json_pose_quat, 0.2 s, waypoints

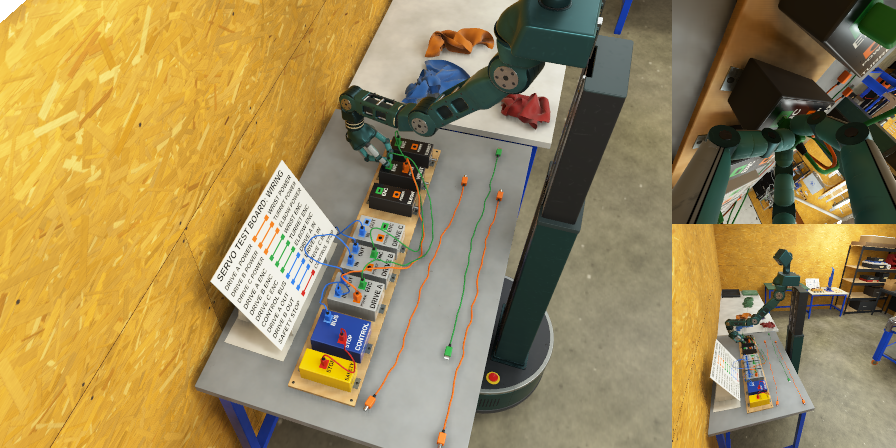R 423 -105 91, -71 8 -70, -70 -9 70, 6, tips 0 2 141, 14 8 151, -14 8 150. Base. Camera 19 1257 1556, 25 -57 -78, -94 -34 -5
{"arm": {"position": [0.423, -0.105, 0.091], "rotation": [0.234, 0.672, -0.631, -0.309], "gripper": 0.006, "thumb": [0.000, 0.002, 0.141], "index": [0.014, 0.008, 0.151], "middle": [-0.014, 0.008, 0.150]}, "base": [0.000, 0.000, 0.000]}

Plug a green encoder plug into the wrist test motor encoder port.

{"arm": {"position": [0.422, -0.104, 0.081], "rotation": [0.234, 0.672, -0.632, -0.306], "gripper": 0.008, "index": [-0.015, -0.009, 0.129], "middle": [0.014, -0.009, 0.129]}}
